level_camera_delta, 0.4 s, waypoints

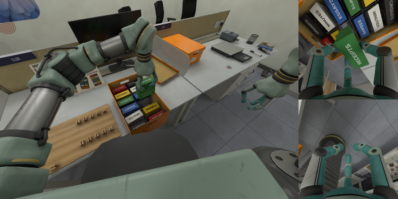R 487 395 281, -1 100 -2, 64 -1 -76, 28, tips 0 -22 147, 19 11 147, -19 11 147. L -22 367 382, 0 100 3, -51 -3 86, 45, tips 0 39 147, 21 -15 144, -22 -15 144. Base. Head -10 52. Camera 625, 0 79 61, 100 0 0

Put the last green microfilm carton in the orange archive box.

R500500500t500501500i500500500m500500500 L499605500501500499485t500483495i497512496m502510497 B500500500
